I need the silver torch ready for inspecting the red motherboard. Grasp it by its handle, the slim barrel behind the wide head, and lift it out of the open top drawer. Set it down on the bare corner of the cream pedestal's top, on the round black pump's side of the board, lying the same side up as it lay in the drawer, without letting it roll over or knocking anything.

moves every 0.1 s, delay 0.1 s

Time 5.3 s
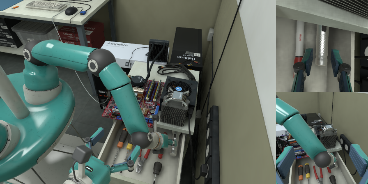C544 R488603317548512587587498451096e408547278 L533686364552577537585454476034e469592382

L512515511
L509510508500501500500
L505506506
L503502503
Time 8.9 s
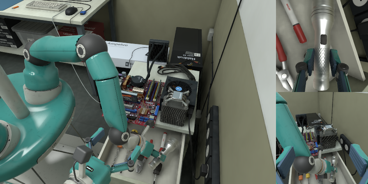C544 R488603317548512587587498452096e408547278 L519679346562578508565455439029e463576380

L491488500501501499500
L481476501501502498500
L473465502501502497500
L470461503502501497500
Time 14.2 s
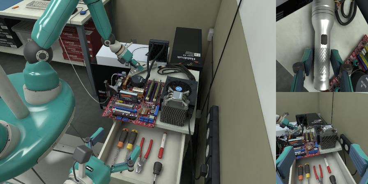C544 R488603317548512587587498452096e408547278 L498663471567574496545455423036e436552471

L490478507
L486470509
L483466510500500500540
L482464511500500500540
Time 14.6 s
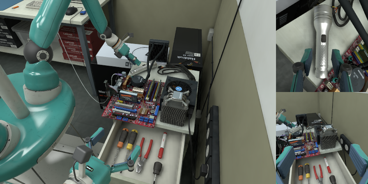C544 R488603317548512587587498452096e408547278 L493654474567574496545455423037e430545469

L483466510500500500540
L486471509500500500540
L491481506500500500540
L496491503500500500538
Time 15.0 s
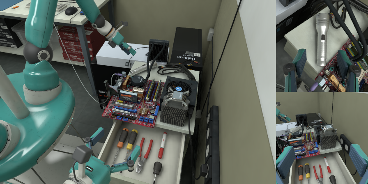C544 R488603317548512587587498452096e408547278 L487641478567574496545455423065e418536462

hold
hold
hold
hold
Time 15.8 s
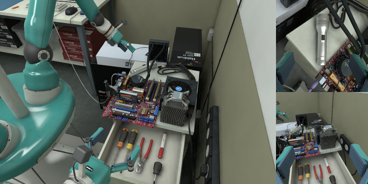C544 R488603317548512587587498452096e408547278 L486640478567574496545455423096e416535461

hold
hold
hold
hold
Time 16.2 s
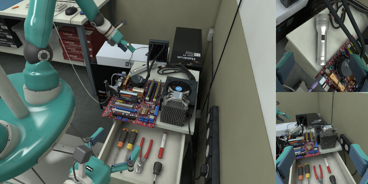C544 R488603317548512587587498452096e408547278 L486640478567574496545455423096e416535461

done
